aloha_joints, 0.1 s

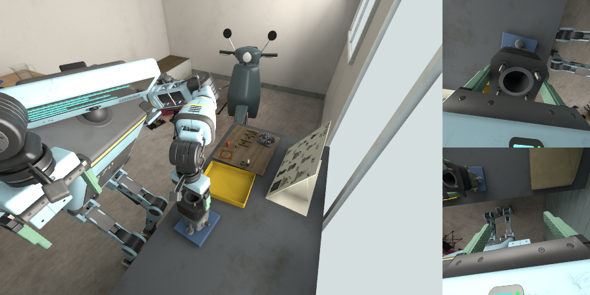R joints 27 131 46 116 -37 98 -130, 335 -272 1125, 0 0 -100, 0 -100 0, 110. L joints 144 5 -100 89 111 -83 -22, 472 -47 915, 0 0 -100, -98 22 0, 93. Torso joints 303. Base. Camera 677 -371 1484, -24 70 -67, 95 33 0
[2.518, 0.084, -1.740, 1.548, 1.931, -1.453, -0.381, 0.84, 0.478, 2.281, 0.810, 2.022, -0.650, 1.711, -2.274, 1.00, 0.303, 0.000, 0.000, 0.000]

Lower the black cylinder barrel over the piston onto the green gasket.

[2.487, 0.085, -1.757, 1.565, 1.904, -1.427, -0.369, 0.72, 0.478, 2.281, 0.809, 2.025, -0.650, 1.709, -2.273, 1.00, 0.304, 0.000, 0.000, 0.000]
